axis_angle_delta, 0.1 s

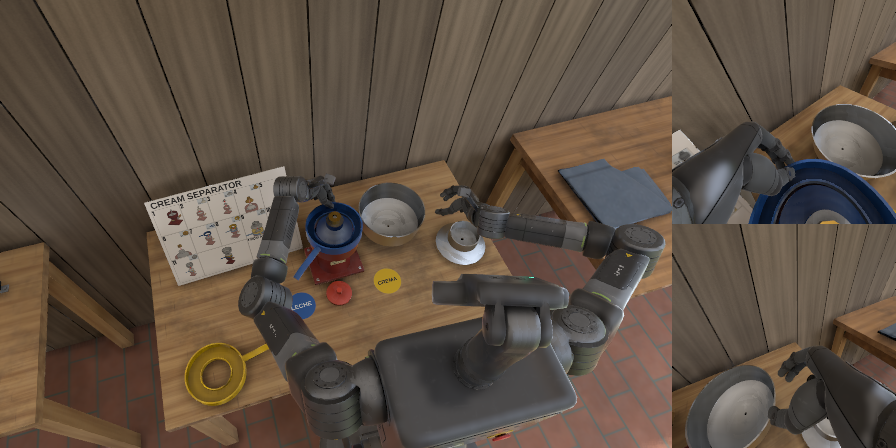R 520 -231 990, 42 49 -76, 77 -64 0, 44, tips 15 17 124, 24 76 125, 6 76 125, -10 41 66, -21 39 59. L 620 87 955, -21 -42 -89, -96 25 10, 0, tips 16 -39 124, 22 -51 125, 6 -50 122, -10 -43 56, -22 -42 51. Base. Camera -133 263 2040, 52 -14 -84, -23 -97 1

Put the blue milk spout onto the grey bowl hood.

right position: 0.0 0.0 0.0; gripper: 4.4; thumb: 0.0 0.0 0.0; index: 0.0 -0.1 0.0; middle: 0.0 0.0 0.0; ring: 0.0 0.0 0.0; little: 0.0 0.0 0.0
left position: 0.0 0.1 -0.1; rotation: 0.56 0.82 -0.11 0.3; thumb: 0.0 0.1 0.0; index: 0.0 0.0 0.0; middle: 0.0 0.0 0.0; ring: 0.0 0.0 0.0; little: 0.1 0.1 0.1
base: 0.0 0.0 0.0
